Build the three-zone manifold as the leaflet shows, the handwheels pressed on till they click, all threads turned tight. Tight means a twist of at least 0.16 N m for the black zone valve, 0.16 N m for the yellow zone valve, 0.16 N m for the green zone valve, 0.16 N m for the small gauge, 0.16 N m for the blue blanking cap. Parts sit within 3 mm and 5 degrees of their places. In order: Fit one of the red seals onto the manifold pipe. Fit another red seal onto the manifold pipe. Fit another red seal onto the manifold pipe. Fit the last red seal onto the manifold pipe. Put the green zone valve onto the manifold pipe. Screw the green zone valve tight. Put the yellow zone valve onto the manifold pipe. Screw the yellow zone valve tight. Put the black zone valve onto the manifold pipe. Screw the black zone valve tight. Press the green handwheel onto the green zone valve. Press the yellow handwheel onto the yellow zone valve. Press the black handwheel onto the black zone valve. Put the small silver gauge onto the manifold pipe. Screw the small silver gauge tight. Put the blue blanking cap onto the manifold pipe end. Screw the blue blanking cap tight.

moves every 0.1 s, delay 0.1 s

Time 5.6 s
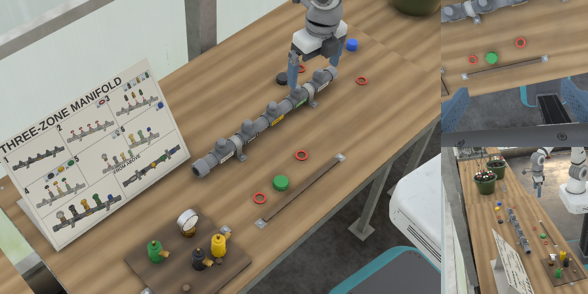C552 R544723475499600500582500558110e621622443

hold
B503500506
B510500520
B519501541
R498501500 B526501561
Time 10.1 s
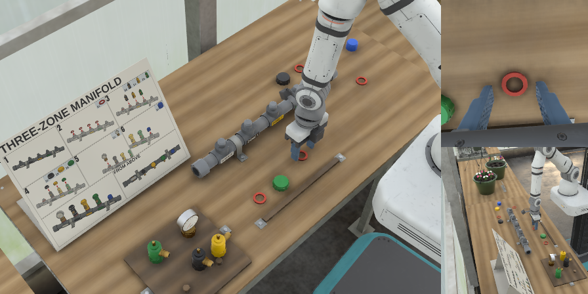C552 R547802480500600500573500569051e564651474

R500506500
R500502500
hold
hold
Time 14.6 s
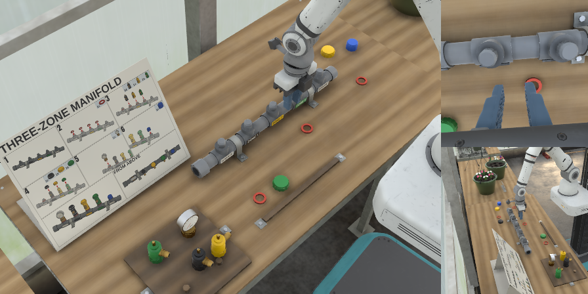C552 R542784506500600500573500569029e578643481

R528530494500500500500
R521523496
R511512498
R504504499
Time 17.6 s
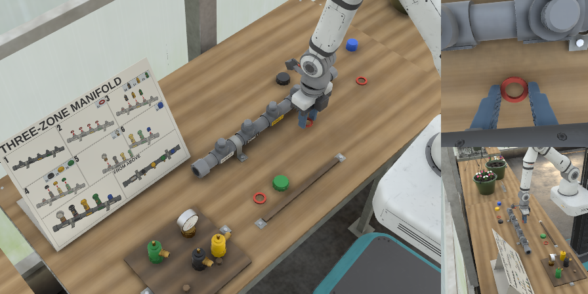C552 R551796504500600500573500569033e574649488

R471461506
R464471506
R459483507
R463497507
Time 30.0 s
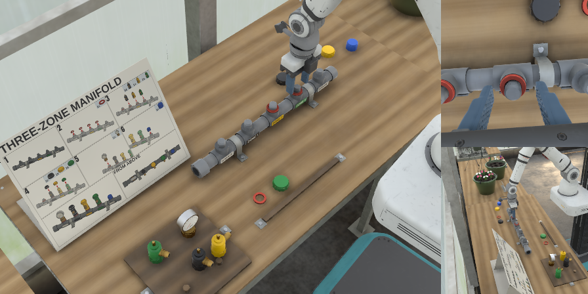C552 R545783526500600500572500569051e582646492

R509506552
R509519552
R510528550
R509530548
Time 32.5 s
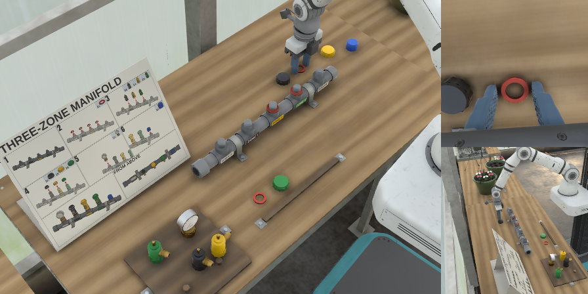C552 R552804564500600500573500569037e583671518

hold
hold
hold
R499488497
R496475492
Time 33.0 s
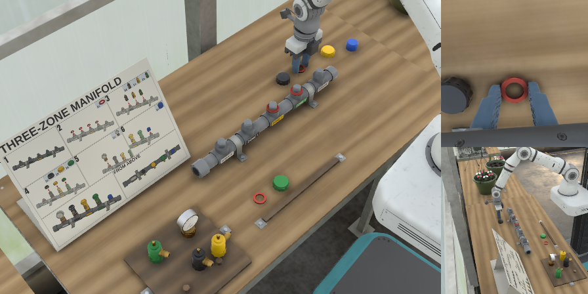C552 R552804564500600500573500569032e583671518

R488468480
R481470468
R475475459
R474479456
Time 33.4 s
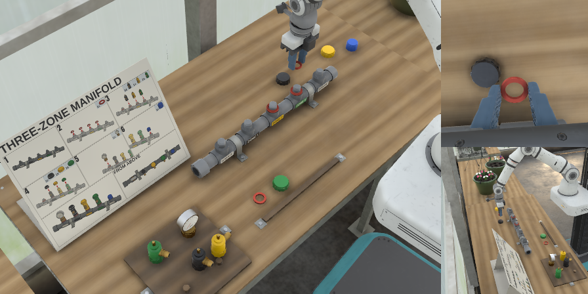C552 R546792554500600500573500569032e583662511

R474482455
R473483455
R473483455
R473483455
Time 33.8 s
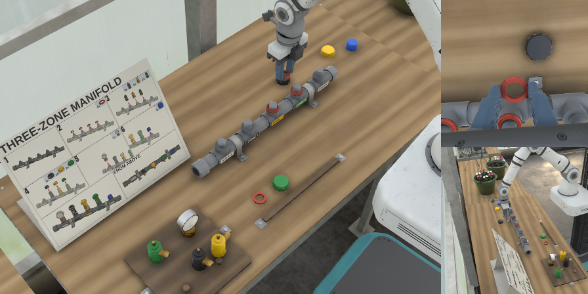C552 R537785538500600500573500569032e578653498

R473485455
R473488454
R472492454
R472496454
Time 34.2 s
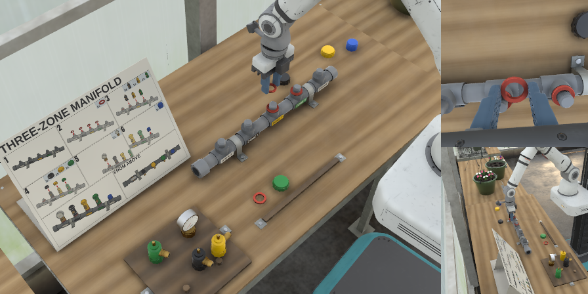C552 R525779516500600500573500569032e574648486

R472499453
R473501455
R478506463
R484510474500500500500
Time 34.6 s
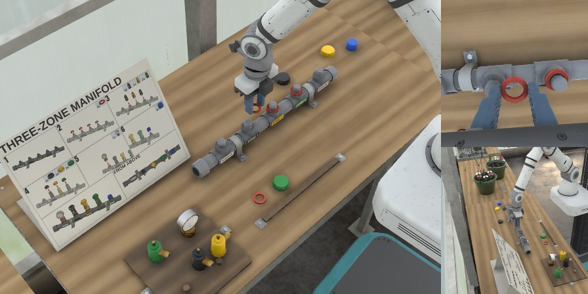C552 R515779499500600500573500569032e568648475

R491508486
hold
hold
hold
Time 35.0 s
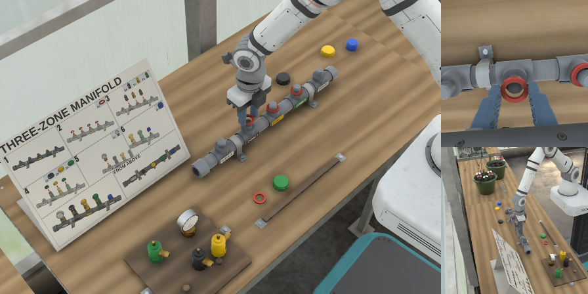C552 R510781492500600500573500569032e564650472

hold
R500501500
R500503500
R500506500
R500508500
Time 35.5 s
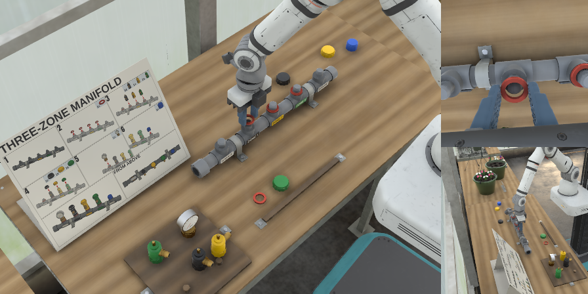C552 R511782492500600500573500569032e564650472

R500510500
R500511500
R500514500
R500517500
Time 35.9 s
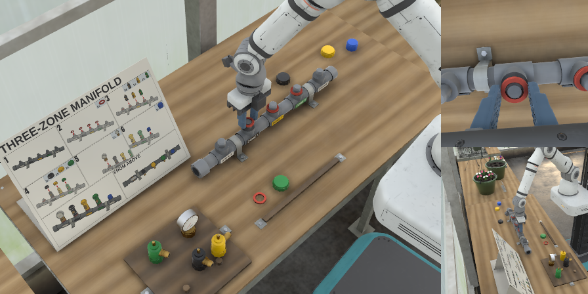C552 R510784492500600500573500569032e562652472

R501517500
R501515500
R501512500
R501510500
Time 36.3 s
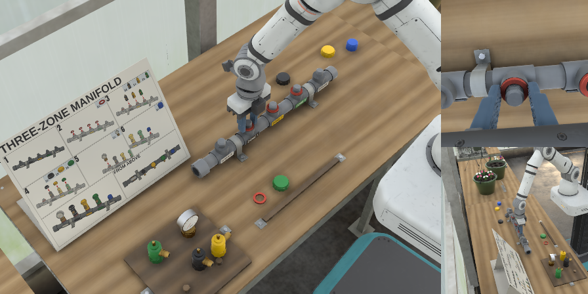C552 R510789492499600500573500568033e561654473

R501504500
R501500500
R501498500
hold
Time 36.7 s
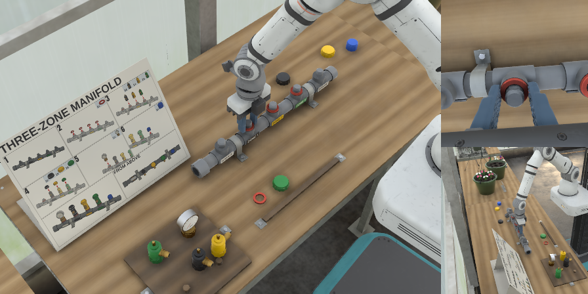C552 R510789492499600500573500568032e561654473

hold
R501498500500500500518
hold
hold
hold
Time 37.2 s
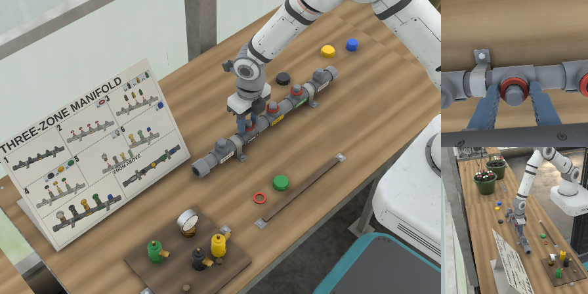C552 R510788492499600500573500569042e561654473

hold
hold
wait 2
R500488498
R501477494
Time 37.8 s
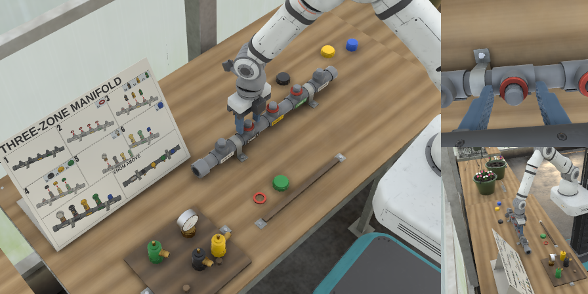C552 R511788492500600500573500569050e561654473

R503475479
R506485463
R506500454
R507513451
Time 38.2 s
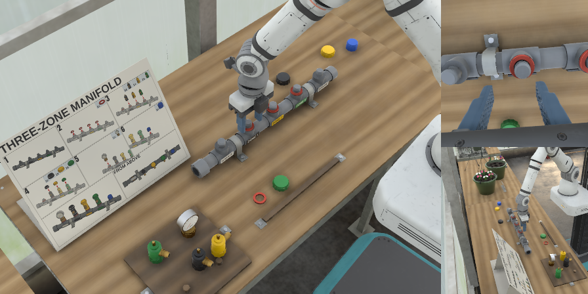C552 R512780484499600500573500569050e565647467

R508520451
R508522451
R507522452
R507522453
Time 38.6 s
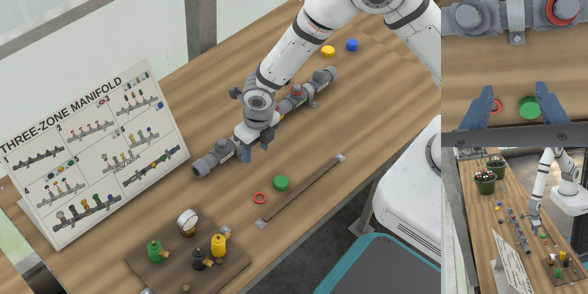C552 R515786466500600500573500569050e562648457

R506519460500499499500
R505515469
R503509484
hold
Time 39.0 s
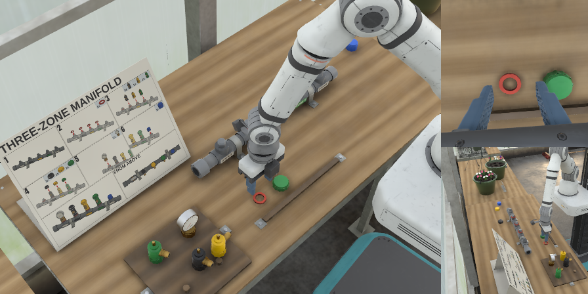C552 R518795447500600501572499569050e557652447

R500499500
R500499500
hold
hold
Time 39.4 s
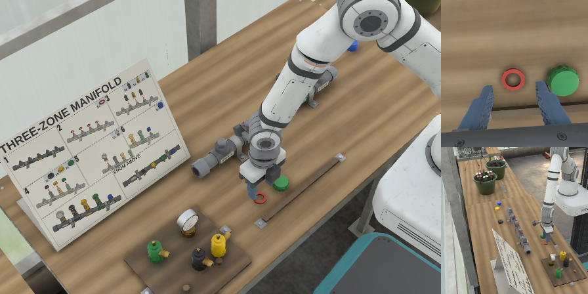C552 R518796446500600500572499569050e557653446

R500511500
R499521499
R499524499
R500518499
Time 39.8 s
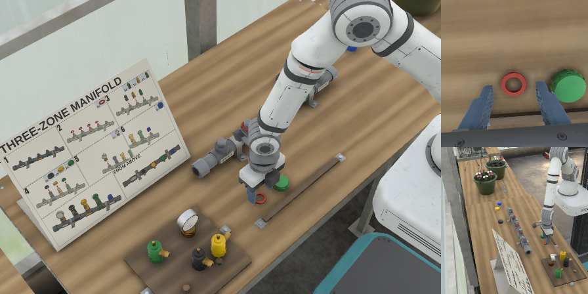C552 R518801446501600500572499569050e554656446

R501509499500500501500
R500503500
hold
R500500500
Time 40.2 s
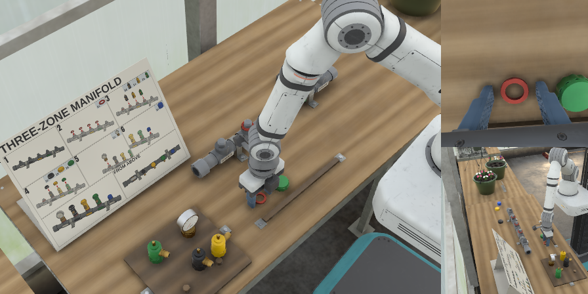C552 R518805445500600500572500569050e551660446

R500500500500500500472
hold
hold
hold
